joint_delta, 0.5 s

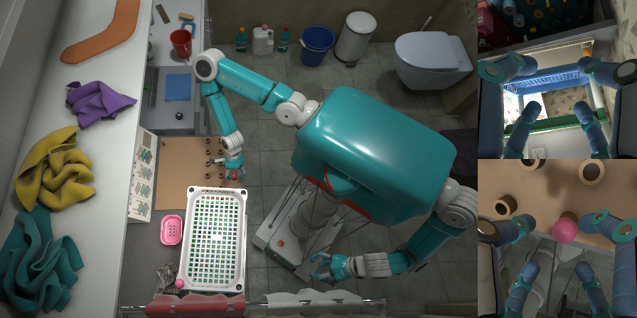R joints 29 100 -88 138 -145 33 69, 191 -396 76, 15 16 -98, -99 -4 -16, 54, tips 0 -34 123, 33 0 123, 0 34 123, -33 0 123. L joints 11 13 -25 135 -149 97 115, 354 79 199, 37 -53 -76, 46 82 -34, 50, tips 0 32 123, 32 0 123, 0 -32 123, -32 0 123. Torso joints 601. Base. Camera 601 -95 1316, -35 -24 -91, -59 81 1

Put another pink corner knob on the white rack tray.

R532483452490464499530495t500504500i496500500m500496500r504500500 L503499501501501504502501t500500500i500500500m500499500r501500500 T498 B500500500
